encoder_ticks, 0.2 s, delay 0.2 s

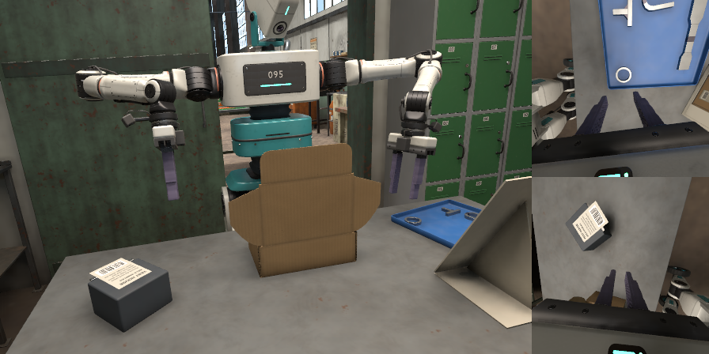R joints 118 82 -122 129 -101 74 -41, 399 -345 182, 27 0 -96, -96 2 -27, 22. L joints 102 70 -120 115 -90 63 -30, 401 303 104, 5 -15 -99, 95 31 0, 60. Torso joints 396. Base. Camera 1277 -293 460, -94 20 -28, 23 97 -6
3389,2983,665,3517,898,2888,1580,22,3206,2849,687,3358,1027,2767,1712,60,396,0,0,2048

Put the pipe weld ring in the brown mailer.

3389,2983,665,3517,898,2889,1580,22,3194,2891,689,3327,1025,2757,1740,60,396,0,0,2048
